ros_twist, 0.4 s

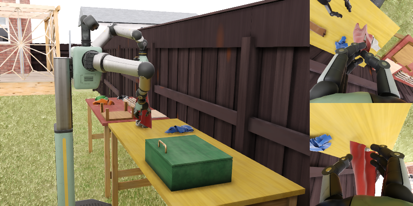R 439 -35 169, 21 61 -77, -95 32 0, 44, tips 0 -31 145, 23 30 146, 0 30 147, -23 30 147. L 484 115 448, 0 1 -100, -46 89 1, 0, tips 0 7 145, 23 2 145, 0 -8 149, -23 0 145. Base. Camera -171 -2020 634, 33 93 -18, 94 -33 1

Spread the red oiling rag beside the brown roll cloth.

right_twist: {linear: {x: -0.008, y: 0.019, z: -0.001}, angular: {x: -0.01, y: -0.01, z: -0.10}}
right_gripper: {position: 0.043}
right_thumb: {thumb_x: 0.000, thumb_y: 0.000, thumb_z: 0.000}
right_index: {index_x: 0.000, index_y: 0.000, index_z: 0.000}
right_middle: {middle_x: 0.000, middle_y: 0.000, middle_z: 0.000}
right_ring: {ring_x: 0.000, ring_y: 0.000, ring_z: 0.000}
left_twist: {linear: {x: 0.017, y: -0.003, z: 0.003}, angular: {x: -0.01, y: -0.01, z: 0.59}}
left_gripper: {position: 0.000}
left_thumb: {thumb_x: 0.000, thumb_y: 0.000, thumb_z: 0.000}
left_index: {index_x: 0.000, index_y: 0.000, index_z: 0.000}
left_middle: {middle_x: 0.000, middle_y: 0.000, middle_z: 0.000}
left_ring: {ring_x: 0.000, ring_y: 0.000, ring_z: 0.000}
cmd_vel: {linear: {x: 0.000, y: 0.000}, angular: {z: 0.000}}
